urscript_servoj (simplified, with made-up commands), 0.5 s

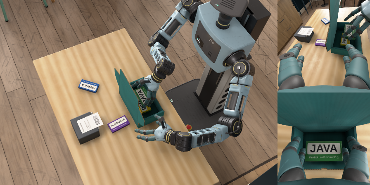R joints 51 -7 -53 93 11 -108 146, 519 63 116, 55 0 -84, 0 -100 0, 112, tips 19 -66 131, 19 66 131, -19 59 133, -19 -59 133. L joints 47 45 -16 78 97 -86 25, 589 260 189, 32 -77 -56, -95 -27 -17, 111, tips 19 63 131, 19 -64 131, -19 -64 131, -19 64 131. Torso joints 616. Base. Camera 947 763 1567, -25 -43 -87, -89 45 4
right: servoj([0.8953, -0.1184, -0.9197, 1.6161, 0.1903, -1.8933, 2.5410])
right: rq_move(0)
right: set_thumb([0.019, -0.066, 0.131])
right: set_index([0.019, 0.066, 0.131])
right: set_middle([-0.019, 0.059, 0.133])
right: set_ring([-0.019, -0.059, 0.133])
left: servoj([0.8289, 0.7771, -0.2813, 1.3663, 1.6856, -1.5065, 0.4414])
left: rq_move(2)
left: set_thumb([0.019, 0.063, 0.131])
left: set_index([0.019, -0.064, 0.131])
left: set_middle([-0.019, -0.064, 0.131])
left: set_ring([-0.019, 0.064, 0.131])
set_torso([0.616])
set_base([0.000, 0.000, 0.0000])

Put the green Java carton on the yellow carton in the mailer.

right: servoj([0.8951, -0.1158, -0.9175, 1.6184, 0.1919, -1.8940, 2.5389])
right: rq_move(1)
right: set_middle([-0.019, 0.054, 0.135])
right: set_ring([-0.019, -0.054, 0.135])
left: servoj([0.8425, 0.7682, -0.2882, 1.3421, 1.6871, -1.5206, 0.4098])
left: set_thumb([0.019, 0.064, 0.131])
left: set_index([0.019, -0.063, 0.131])
left: set_ring([-0.019, 0.064, 0.132])
